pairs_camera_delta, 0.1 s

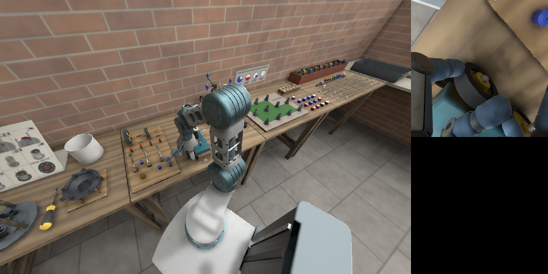R -99 94 806, -3 61 79, -45 -71 54, 62, tips 0 -40 156, 126 0 136, 0 41 158, 24 0 98. Base. Head -54 46. Camera 1557, 0 -69 -72

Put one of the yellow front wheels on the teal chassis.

position x=+5 y=-2 z=+1 grip=-15 thumb thumb_x=+0 thumb_y=+9 thumb_z=-3 index index_x=+0 index_y=+0 index_z=+0 middle middle_x=+0 middle_y=-18 middle_z=-6 ring ring_x=+0 ring_y=+0 ring_z=+0 | base forward=+0 left=+0 turn_left=+0.0
